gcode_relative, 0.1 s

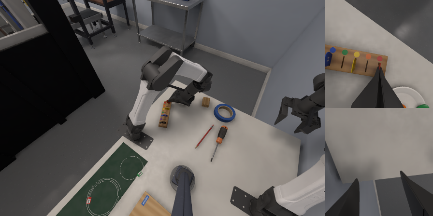R 397 -297 127, 2 1 -100, 1 100 1, 75. L 321 240 48, -16 43 -89, 94 34 -1, 0. Camera -98 37 635, 49 29 -82, 51 -86 0

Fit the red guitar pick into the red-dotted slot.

T2 G91 G1 X0.1 Y0.0 Z-3.0 A0.0 B0.0 C0.0 S0.0
